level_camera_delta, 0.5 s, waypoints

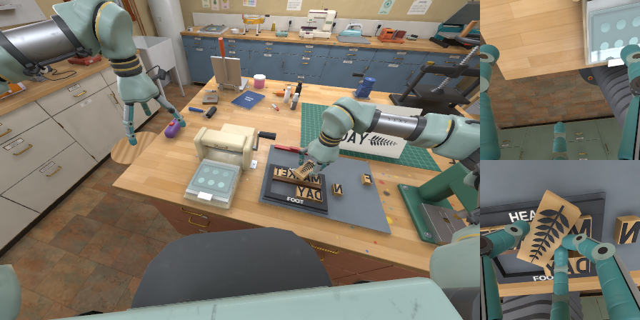R 269 476 366, 1 100 1, 61 0 -79, 30, tips 0 -48 147, 9 6 148, -8 6 148. L -261 296 405, 0 100 0, 100 0 9, 142, tips 0 82 147, 71 -41 147, -71 -41 147. Base. Camera 560, 0 75 66, 100 0 0

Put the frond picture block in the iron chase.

R394507433500599501485t500507499i500496499m500497499 L500500500 B500500500
